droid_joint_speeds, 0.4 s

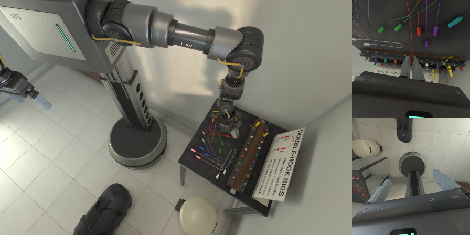R joints 114 4 -92 136 -72 17 -135, 313 -47 1188, 0 0 -100, 0 -100 0, 110. L joints -12 89 -89 93 29 -32 144, 102 745 858, 27 47 -84, -87 49 0, 8. Torso joints 890. Base. Camera 523 557 1689, -47 -15 -87, -25 97 -3

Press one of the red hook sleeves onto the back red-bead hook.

[0.00, 0.00, 0.00, 0.00, 0.00, -0.01, 0.00, 0.00, -0.02, 0.54, -0.37, 0.59, 0.54, 0.13, -0.40, 0.95, 0.003, 0.000, 0.000, 0.000]
